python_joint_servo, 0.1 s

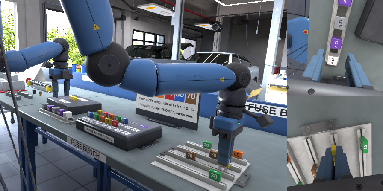R joints 34 13 80 0 -93 -126, 443 -459 915, 0 0 -100, -100 -3 0, 8. L joints 17 -8 117 0 -109 -106, 365 305 984, 0 0 -100, 100 3 0, 44. Torso joints 840. Base. Camera -115 -655 1176, 73 66 -18, 68 -73 5
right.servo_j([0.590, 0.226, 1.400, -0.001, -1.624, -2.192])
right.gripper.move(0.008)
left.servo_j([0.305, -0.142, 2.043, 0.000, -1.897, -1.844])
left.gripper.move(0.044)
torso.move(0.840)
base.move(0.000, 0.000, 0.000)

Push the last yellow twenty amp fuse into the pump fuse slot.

right.servo_j([0.552, 0.196, 1.553, -0.001, -1.748, -2.155])
right.gripper.move(0.000)
left.servo_j([0.307, -0.142, 2.043, 0.000, -1.897, -1.846])
